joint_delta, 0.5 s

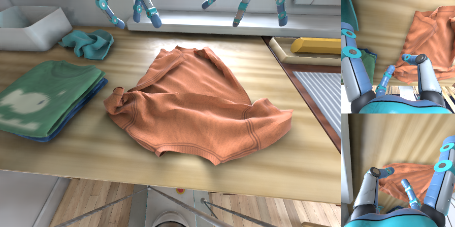R joints 75 42 -68 82 84 -85 -98, 526 -173 116, 0 6 -100, -88 47 3, 27, tips 0 -20 123, 96 0 108, 0 20 123, -94 0 110. L joints 89 38 -85 92 -85 75 26, 468 93 134, -2 -5 -100, 72 -69 2, 26, tips 0 20 123, 96 0 108, 0 -20 123, -96 0 109. Torso joints 401. Base. Head 0 56. Camera 148 0 240, 56 0 -83, 0 -100 0

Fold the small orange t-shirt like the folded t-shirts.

R506486498475498502460501t500500500i501500500m500501500r497500497 L501493500487500500506501t500500500i500500500m500500500r500500500
